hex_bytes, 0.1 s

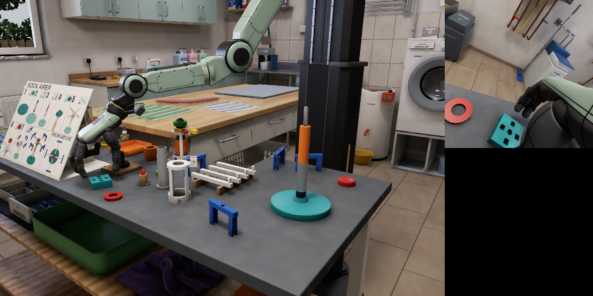R -358 350 971, 1 100 0, -88 1 -48, 70, tips 19 11 149, 31 100 150, 8 101 150, -14 49 79. Base. Camera 402, 0 28 96, 100 0 0

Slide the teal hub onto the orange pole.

800800800800800800643800800800800800800800800800800800800800800800
